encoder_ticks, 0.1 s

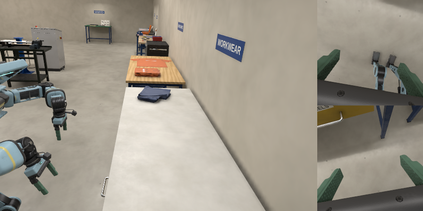R joints 126 41 -104 126 62 -79 91, 489 -156 875, 44 -2 -90, -2 -100 1, 110. L joints 111 62 -81 126 87 -94 64, 415 270 881, 0 1 -100, 0 -100 -1, 110. Torso joints 368. Base. Camera 874 -981 1614, 10 91 -39, 99 -9 5
3486,2517,860,3482,2750,1153,3080,110,3306,2748,1125,3481,3036,982,2774,110,368,0,0,2048

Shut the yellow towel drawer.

done
